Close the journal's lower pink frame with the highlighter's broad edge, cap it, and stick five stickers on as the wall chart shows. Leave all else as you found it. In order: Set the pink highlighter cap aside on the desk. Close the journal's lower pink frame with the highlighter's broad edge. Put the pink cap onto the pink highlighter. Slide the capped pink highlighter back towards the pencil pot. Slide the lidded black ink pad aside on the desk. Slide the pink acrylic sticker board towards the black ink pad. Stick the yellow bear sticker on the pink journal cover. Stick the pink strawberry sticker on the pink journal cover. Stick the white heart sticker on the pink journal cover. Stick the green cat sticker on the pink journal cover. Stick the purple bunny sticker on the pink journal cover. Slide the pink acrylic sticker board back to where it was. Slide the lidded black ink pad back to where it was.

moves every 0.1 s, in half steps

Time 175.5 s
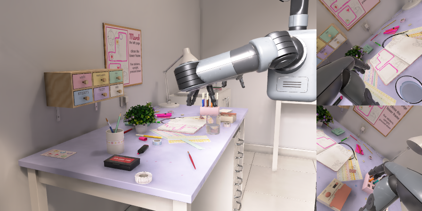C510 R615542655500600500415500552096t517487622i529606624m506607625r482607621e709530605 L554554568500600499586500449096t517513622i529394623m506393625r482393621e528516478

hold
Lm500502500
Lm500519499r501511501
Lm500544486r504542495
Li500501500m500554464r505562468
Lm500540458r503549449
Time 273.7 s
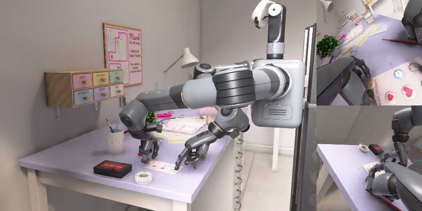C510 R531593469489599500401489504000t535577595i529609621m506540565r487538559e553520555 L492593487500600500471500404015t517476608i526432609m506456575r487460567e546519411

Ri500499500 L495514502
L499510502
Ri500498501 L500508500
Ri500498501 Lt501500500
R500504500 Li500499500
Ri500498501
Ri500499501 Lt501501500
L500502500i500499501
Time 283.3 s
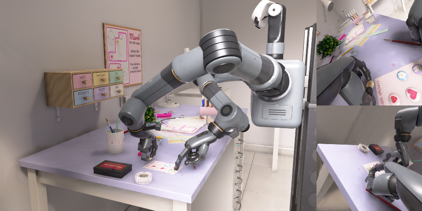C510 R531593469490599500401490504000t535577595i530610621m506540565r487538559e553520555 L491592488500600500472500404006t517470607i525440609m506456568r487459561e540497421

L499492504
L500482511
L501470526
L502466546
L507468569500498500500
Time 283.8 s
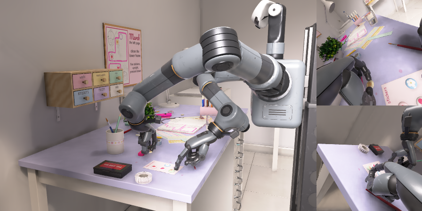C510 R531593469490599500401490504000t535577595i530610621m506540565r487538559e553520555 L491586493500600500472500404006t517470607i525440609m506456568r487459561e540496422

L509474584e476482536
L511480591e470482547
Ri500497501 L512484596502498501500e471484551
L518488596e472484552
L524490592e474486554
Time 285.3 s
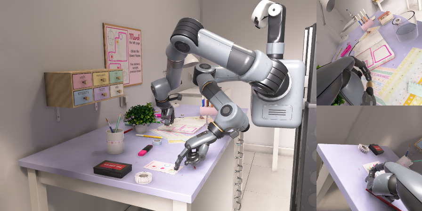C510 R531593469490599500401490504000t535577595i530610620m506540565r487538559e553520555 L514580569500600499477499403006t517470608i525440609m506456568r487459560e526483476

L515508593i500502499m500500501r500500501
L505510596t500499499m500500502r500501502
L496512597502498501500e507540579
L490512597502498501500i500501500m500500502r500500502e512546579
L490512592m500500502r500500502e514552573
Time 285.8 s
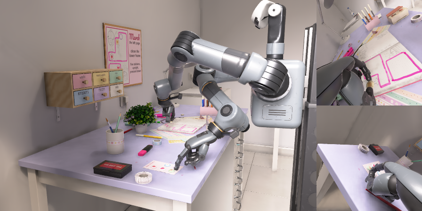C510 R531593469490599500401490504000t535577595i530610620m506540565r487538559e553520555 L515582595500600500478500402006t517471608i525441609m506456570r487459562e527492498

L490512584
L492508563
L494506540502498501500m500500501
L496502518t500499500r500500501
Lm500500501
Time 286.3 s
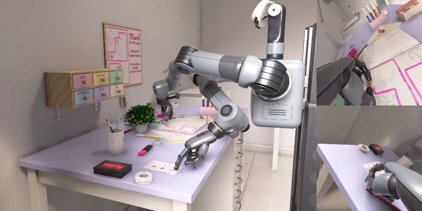C510 R531593469490599500401490504000t535577595i530610620m506540565r487538559e553520555 L513585610500600500479500402006t517471608i525440609m506456572r487459564e530503510

L496500499
hold
hold
L501502498500504500500m500500501
L504506500500510500500
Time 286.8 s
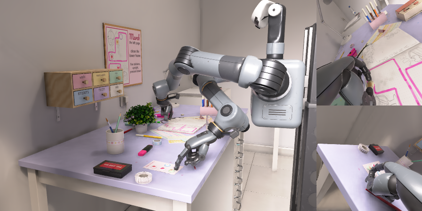C510 R531593469490599500401490504000t535577595i530610620m506540565r487538559e553520555 L513585610500600500478500403006t517471608i525441609m506456573r487459565e530503509

L506512500500518500500
L507516498500524500500
L508520496500526500500
L508520496500524500500
L505520498500518500500
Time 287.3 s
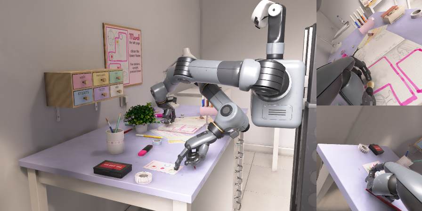C510 R531593469490599500401490504000t535577595i530610620m506540565r487538559e553520555 L515589610500600500458500409006t517471608i525441609m506456574r487459565e529513510

L503518499500510500500
L502514501498506499500
L500510500
L500504500500500500500
Ri500497502 L500502500
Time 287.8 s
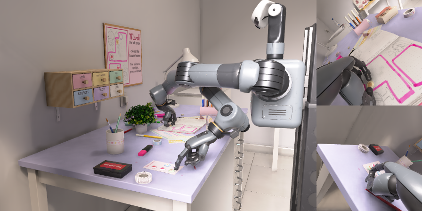C510 R531593469490599500401490504000t535577595i530610620m506540565r487538559e553520555 L515592610500600500453500412006t517471608i525440609m506456574r487459565e530516511

hold
hold
Ri500498501 L500504500
hold
hold
L500504500500496500500t501499500
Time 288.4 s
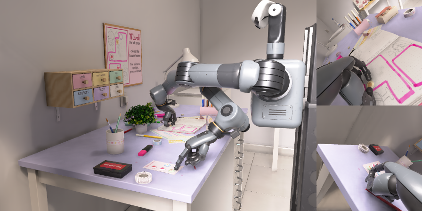C510 R532593469489599500401489504000t535577595i530611621m506540565r487538559e553520555 L515592610500600500453500411006t517471608i525441609m506456574r487459565e530516511

L500502500500492500500
L500500500500490500500
L500498500500492500500
Ri500497500 Lt500499500
L498500499500498500500t500501500i500499500
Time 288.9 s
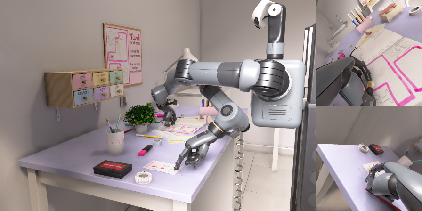C510 R531593469490599500401490504000t535577595i530610621m506540565r487538559e553520555 L516592610500600500459500409006t517471608i525441609m506456574r487459565e529514510

Ri500498500 Li500498500
Ri500496501 Lt499503500i500497500
Li500497500
Lt500504500i501496500
Ri500496501 Lt500501500i500496500m500500501r500500501
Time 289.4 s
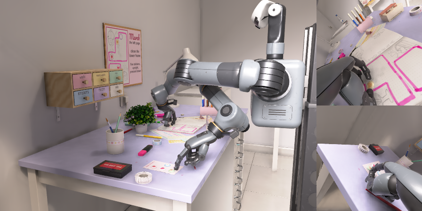C510 R531593469490599500401490504000t535577595i530610620m506540565r487538559e553520555 L515592610500600500459499409012t517475608i525436609m506456574r487459565e529514510

Ri500495501
Ri500496502 Lt500499500r500500501
Ri500497502 Lr500500501
hold
Ri500496502
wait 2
Ri500496501 Lt500504500i500495500
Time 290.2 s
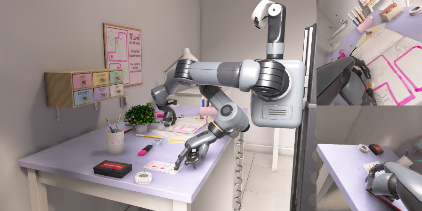C510 R531593469490599500401490504000t535577595i530610621m506540565r487538559e553520555 L515592610499600500459499409012t517474608i526434609m506456574r487459566e529514510

hold
hold
Li500499500
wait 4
L500496500
L498492499
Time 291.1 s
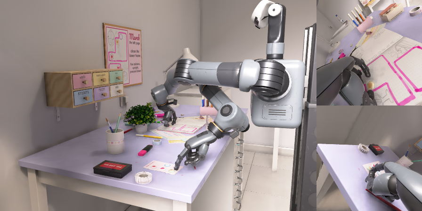C510 R531593469490599500401490504000t535577595i529610621m506540565r487538559e553520555 L515591610500600500459499409018t517477608i526429609m506456574r487459566e529514510

L494490493497500503500
L488492487493500506500
L485494482488500509500
L484496479488500510500
L487498484490500509500e506480507
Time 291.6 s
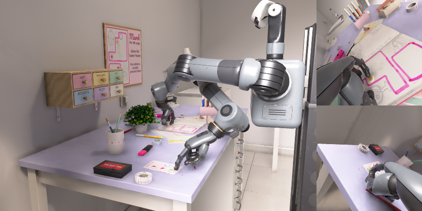C510 R531593469490599500401490504000t535577595i530610620m506540565r487538559e553520555 L512590605493599492460489409018t517477608i526429609m506456574r487459566e529510510

L490500488492500505500
Ri500497502 L496504494
L498512499
L500516500
L500516500
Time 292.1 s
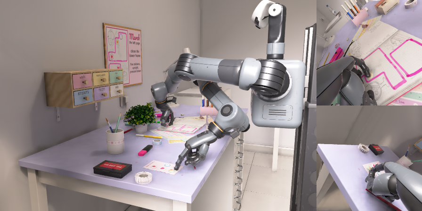C510 R532593469489599500401489504000t535577595i530610621m506540565r487538559e553520555 L511591605491599489460487409018t517477608i526431608m506456574r487459566e530509511

Ri500496501
Ri500496501 L499514497i500498502
Ri500497501 Li500497503
Ri500497501
Li500497504
Li500496504
Ri500497501
L499508497i500495504
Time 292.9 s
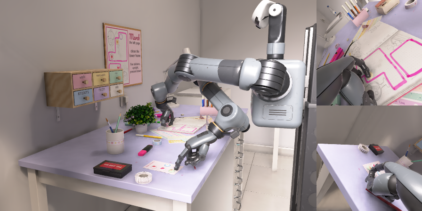C510 R532593469490599500401490504000t535577595i530610621m506540565r487538559e553520555 L511591605492599490460487409017t517477608i526431608m506456574r487459566e530510511

L499500497
Ri500496501 L501482492
L502464482t501497500i500501501
L503456463502498501500t501497499i500506497e485444458
L508462439503496499500t501493498i499511495m500500498r500500498e482434440
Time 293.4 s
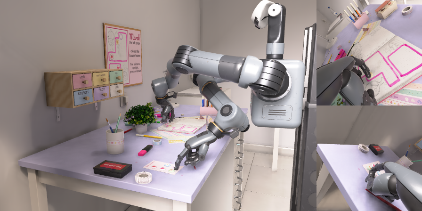C510 R531593469490599500401490504000t535577595i530610620m506540565r487538559e553520555 L512583598491599490461487409014t517475607i526432609m506456574r487459566e528502505

L511474417503496497500t500497500i500506499m500500501r500501500e480436422
L512484404504496495500t500496501i500504501m500500501r500500501e482444410
L505490400504496495500t500494501i500504501e486454410
L499494399502496494500t500494500i500505500e493464410
L488496400501496496500t500500499i500504498
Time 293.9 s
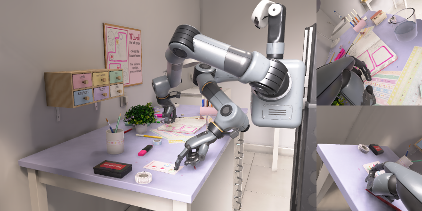C510 R531593469490599500401490504000t535577595i530610620m506540565r487538559e553520555 L514580572495600494464492407002t518467607i525441609m506456575r487459567e524487482

L476498402501496496500t501494496i499510495m500500497r500500497
L467500405501496496500t499500500i500501500m500500501r500501500
L462500405501496496500t499501501m500500501r500500501e502504413
L462500405t501494498i500504498m500500499r500500499e510504416
L463500403501498498500t500499501i500499501m500499500r500500501e511512417
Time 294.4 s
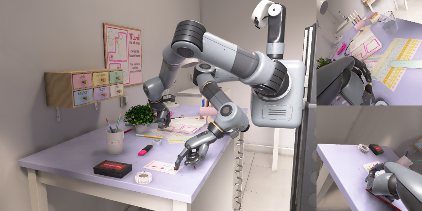C510 R531593469490599500401490504000t535577595i530610620m506540565r487538559e553520555 L505579546497600496467495406000t518463605i525447606m506456574r487460566e525487457

Ri500496502 L463502403501496496500m500500501r500500501e515516418
L460500405503496497500m500500501r500500501e520514422
L463502403i500498501e524516428
L465502404501498498500e527516433
Ri500497501 L472504402501496498500e532512437
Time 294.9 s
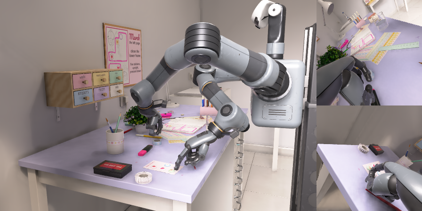C510 R531593469490599500401490504000t535577595i529610621m506540565r487538559e553520555 L496580520499600499470499405000t517465607i525442609m506456575r487460567e531491436

L478506403
L485508401
L490510400499498497500
L492512399
L494512400e541506458
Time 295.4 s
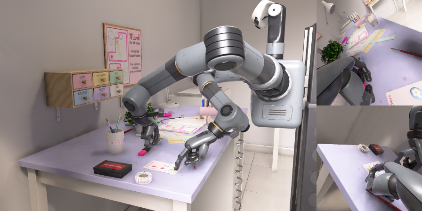C510 R531593469490599500401490504000t535577595i530610621m506540565r487538559e553520555 L493582492499600500472499404000t517465608i525442609m506456575r487460567e542495420

L495512404500500500500e538502465
L494510412
L496508435
L496506458499500497500
L498504482
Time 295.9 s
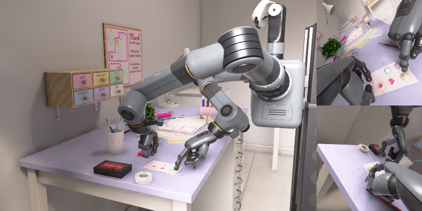C510 R531593469490599500401490504000t535577595i530610621m506540565r487538559e553520555 L493584474500600500472500404000t517465608i525442609m506456575r487460567e550497413

L498502495
hold
hold
L507506498
L516516497500498500500
L524526492
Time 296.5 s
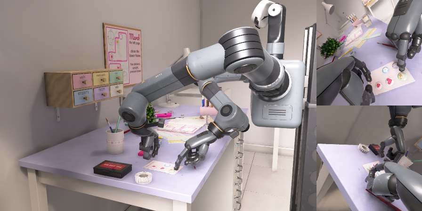C510 R531593469490599500401490504000t535577595i530610621m506540565r487538559e553520555 L494586473500600500472500404000t517465608i525442609m506456575r487460567e551497412

L529534490
L522534491
L512528496
L504520500
L500514500
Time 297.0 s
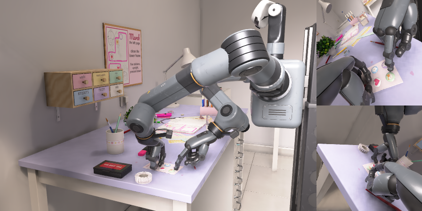C510 R531593469490599500401490504000t535577595i530610621m506540565r487538559e553520555 L499594472500600500473500404000t517465608i525442609m506456575r487460567e552499411

L497506501
L494502504
L486502508
L481502512
L478502513
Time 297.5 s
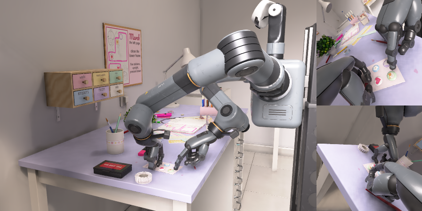C510 R531593469490599500401490504000t535577595i530611620m506540565r487538559e553520555 L497594473500600500473500404000t518465607i525443609m506456575r487460567e549499412

L478502513
Ri500495502 L478502513
Ri500495502 L477502511t499501501e479498518
L479502510e481498517
L481502510i500499501e484500513
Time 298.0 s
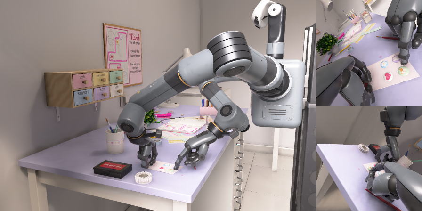C510 R531593470490599500401490504000t535577595i530611620m506540565r487538559e553520555 L491594477500600500473500404000t517465607i525443609m506456575r487460567e544499416

Ri500494502 L485502507
L490502505
L495500502
L497496501t499502501i500497501
Lt499503501
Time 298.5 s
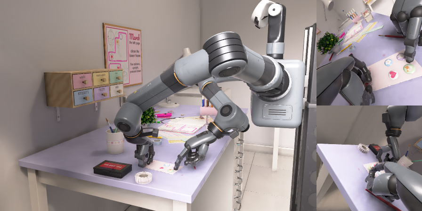C510 R531593469490599500401490504000t535577595i530610620m506540565r487538559e553520555 L489594478500600500473500404000t517466608i525441609m506456575r487460567e542499418

Ri500494502 L500496500t500503500i500498500
L500496500t500504499i500497499
L500496500t501501499i500499499
L500496500t501506500i501494500
Lt500502500i500498500
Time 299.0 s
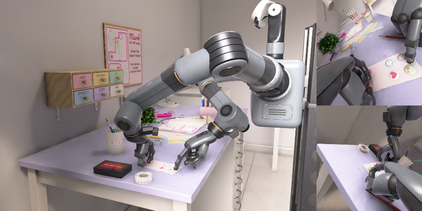C510 R531593469490599500401490504000t535577595i530610621m506540565r487538559e553520555 L489593478500600500473500404007t517470608i525437609m506456575r487460567e543499418

L500498500t500506500i501494500
hold
hold
Li500499500
L497500503
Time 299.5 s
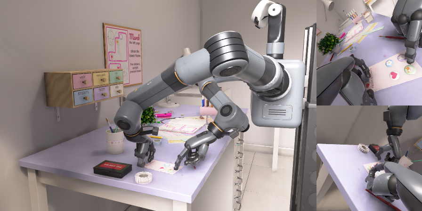C510 R531593469490599500401490504000t535577595i530610621m506540565r487538559e553520555 L489592478500600500473500404016t517476608i526431609m506456575r487460567e543499417

L493500506
L491502507
L488504509
L493508508
L496512505
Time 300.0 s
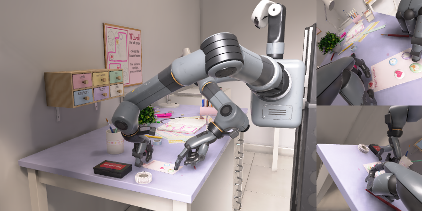C510 R531593469490599500401490504000t535577595i530610621m506540565r487538559e553520555 L487593480500600500473500404016t517476608i526431609m506456575r487460567e540500419

L497510501
L500506500
L500506500
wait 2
R502506501 L500494500
R502508501 L500484500
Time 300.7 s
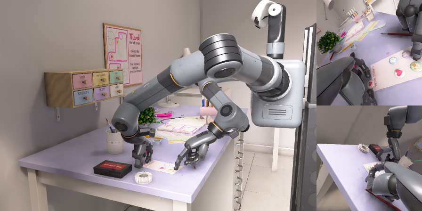C510 R531593469490599500401490504000t535577595i530610621m506540565r487538559e553520555 L486594480500600500473500404016t517476607i526431609m506456575r487460567e540500420

R502508501 L502486501t500498500i500503499m500500499r500500499
L503494499t500497500i500503500m500501500r500500499
L503500497i500502499
R502508501 L504500495500502500500t501493498i500505498m500500498r500500498
L507500494t500497500i500503500m500499500r500500501
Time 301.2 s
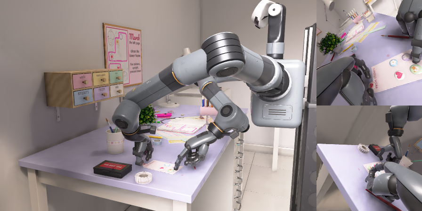C510 R531594469489599500401489504000t535577595i530610620m506540565r487538559e553520555 L487592479500600500472500404010t518472607i526435608m506457574r487460565e541499419

L507500494500502500500t500499500i500502500r500500501
Ri500494502 L507500494500502500500t500493497i499508497m500500499r500500499
Ri500494502 L507500494500502500500t500499501i500503501m500500501r500500501
L507500494500502500500t500499501i500502502r500500501
L506502496500502500500t500499502i500501502
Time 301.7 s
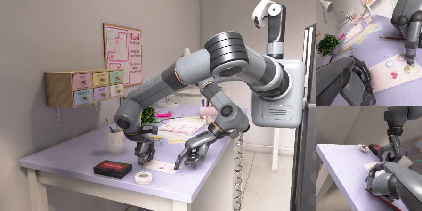C510 R531594469489599500401489504000t535577595i530610620m506540565r487538559e553520555 L489592478499600500470500404003t518468607i525441608m506456575r487460567e543499417

L503502497
Lt500497499i500504499m500500499r500500499
L501504498t499499500i500500501m500501500r500500499
L500508500i500499500r500500501
Ri500493503 L500512500r500500501
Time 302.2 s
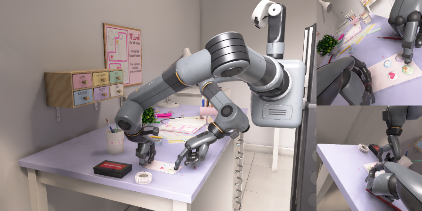C510 R531594469489599500401489504000t535577595i530610620m506540565r487538559e553520555 L490593477499600500470500405000t517465607i525443609m506457575r487460566e543499417

L500510500500502500500
L495506502m500499500
L490502505e490498511
Ri500494502 L492498504e492494510
Ri500494502 L497494503t500501500i500498500
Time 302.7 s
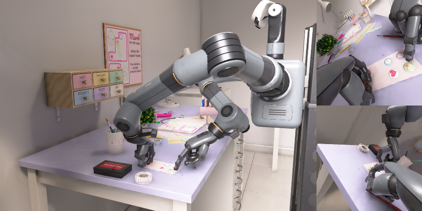C510 R531594469489599500401489504000t535577595i530610621m506540565r487538559e553520555 L488594478499600500469500405000t517465608i525442608m506456575r487460567e541499419

Ri500494502 L499494502t500501500
Ri500494502 Lt500503500i500497500
L498498499t500505500i500496500
L498498499t500503500i500498500
Ri500493502 L501498498t500506501i500494501
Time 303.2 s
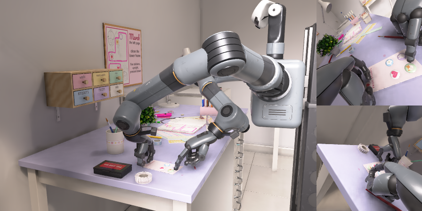C510 R531594469489599500401489504000t535577595i530610621m506540565r487538559e553520555 L488593478499600500469500405006t517470607i525438608m506456575r487460567e542499419

L501498498t500503500i500497500
L500498500t500505500i500495500
hold
hold
L498500499i500499500
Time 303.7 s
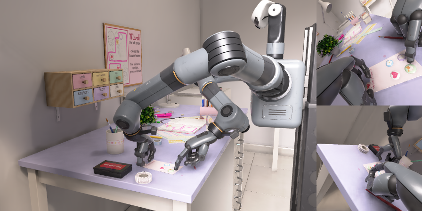C510 R531594469489599500401489504000t535577595i530610620m506540565r487538559e553520555 L489592478499600500469500405015t517475608i526432609m506456575r487460567e542499418

L496500500
L493500506
Ri500493502 L490502509
Ri500493502 L488504510
Ri500493502 L489508507
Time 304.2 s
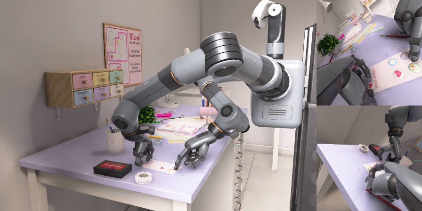C510 R531594469489599500401489504000t535577595i530610620m506540565r487538559e553520555 L487592480500600500469500405015t517475608i526432609m506456575r487460567e540499420

L494512504
Ri500493503 L497512501
L498508499
hold
hold
L501498498
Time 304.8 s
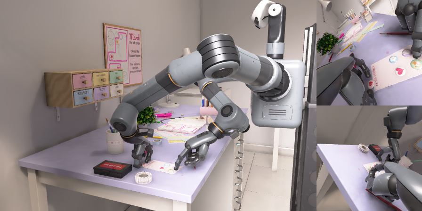C510 R531594469489599500401489504000t535577595i530610621m506540565r487538559e553520555 L486594480499600500469500405015t517475608i526432609m506456575r487460567e539500421

L500496500t501501500
L500500500
L500506500
L501506498t500497500i500502500
Lt500495500i500504500
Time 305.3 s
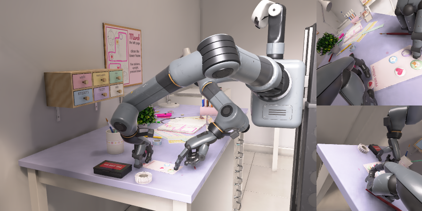C510 R531594469489599500401489504000t535577595i530610621m506540565r487538559e553520555 L486595480499600500469500405015t518476608i526432608m506456575r487460567e539500421

Li500504500
Li500504500
Li500504501
Lt500498500
hold
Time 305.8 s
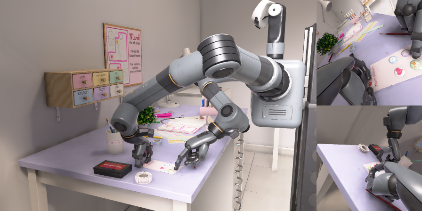C510 R531594469489599500401489504000t535577595i530610621m506540565r487538559e553520555 L486594480499600500469500405007t518471608i525438609m506456575r487460567e539500421

Lt500499499i500502499
Ri500492502 Lt500498499i500504498m500500498r500500498
Lm500500497r500500497
Lt500497499
Ri500493502 L500496500i500504499m500500498r500500498
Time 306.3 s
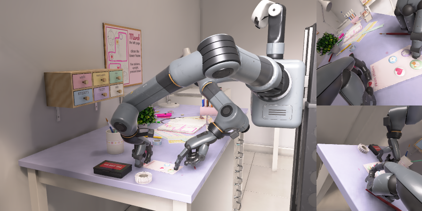C510 R531594469489599500401489504000t535577595i530610620m506540565r487538559e553520555 L486595480500600500469500405006t518470607i525440608m506456573r487460564e539500421

Ri500492502 L500488500m500500498
Ri500492503 L498484499m500500498r500499498
Ri500491503 L500486500t501496499
L499492502m500500499
Ri500492503 Lm500500498r500500499
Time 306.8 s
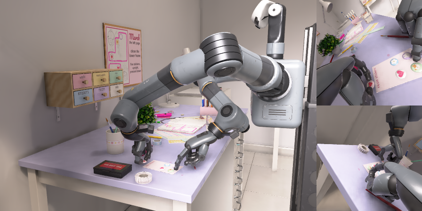C510 R531594469489599500401489504000t535577595i530610620m506540565r487538559e553520555 L486591480499600500469500405006t517470608i525440609m506456570r487459562e540499420

Li500504499m500500498r500500498
Lm500500497
L500498500t501497499i500503499r500499498
L500490504t501498499i500502499m500500499
L500482511m500500502r500500501
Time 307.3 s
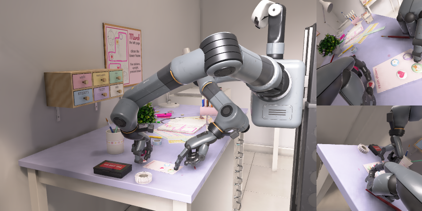C510 R531594469489599500401489504000t535577595i529610621m506540565r487538559e553520555 L486590481499600500469500405006t517470608i525441609m506456567r487458559e540499420

Ri500493502 L502472529i500501499r500501502
L506466547500498500500t500499499m500500503r500501503e493486512
L513472569m500501503e488482521
L518478585500498500500t500499500i500501500r500500502e481484529
Ri500493503 L521484595e477486534
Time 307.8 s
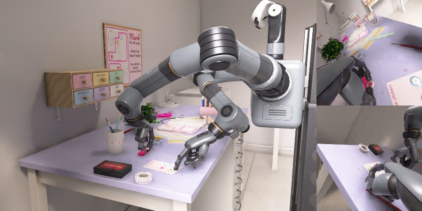C510 R531594469489599500401489504000t535577595i530610620m506540565r487538559e553520555 L489583496500600499470499405006t517471607i525440609m506457571r487459563e538495424

Ri500493503 L522486597502498501500t500498500e473488539
Ri500493503 L524486598502496501500e473484543
L526488597e474484548
R502508501 L529492596502498501500t500499499e474486552
Ri500494502 L533496595503496499500m500500501r500501501e477484558
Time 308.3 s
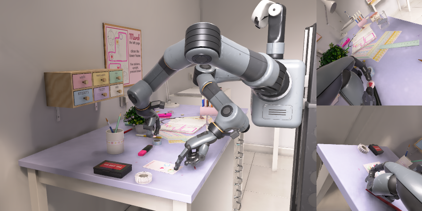C510 R531594469489599500401489504000t535577595i530610621m506540565r487538559e553520555 L495580523500600500472499404005t517470608i525440609m506457571r487459563e531491437

Ri500494502 L536498594e479482563
Ri500494502 L536500592500498500500
Ri500494502 L538500593r500500501
L538500593502496501500m500500501e487482576
L538500593e493478583
